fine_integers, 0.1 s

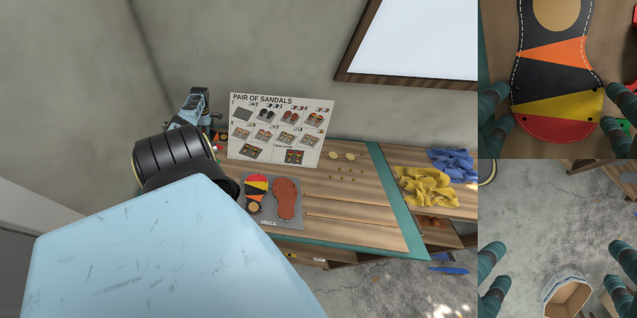R 363 -314 963, 26 0 -96, 96 0 26, 92, tips 18 -54 131, 19 54 131, -19 54 131, -19 -54 131. L 231 727 890, -1 0 -100, -53 -85 1, 86, tips 18 51 131, 19 -51 131, -19 -51 131, -19 51 131. Base. Head 63 53. Camera 85 67 1531, 27 54 -80, 89 -45 0
36293,-31425,96324,20815,20765,2812,9236,1834,-5433,13096,1857,5423,13084,-1857,5397,13079,-1857,-5428,13104,23136,72652,88977,30166,-8572,-147,8587,1817,5137,13103,1857,-5070,13129,-1857,-5076,13142,-1857,5083,13116,0,0,0,11015,9264

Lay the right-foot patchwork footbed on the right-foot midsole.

36270,-31438,96327,20822,20768,2829,9217,1833,-5418,13098,1857,5448,13092,-1857,5387,13078,-1857,-5480,13039,23191,72649,87795,30188,-8615,-147,8627,1819,5151,13102,1857,-5102,13125,-1857,-5108,13137,-1857,5154,13108,2,5,-2,11010,9264
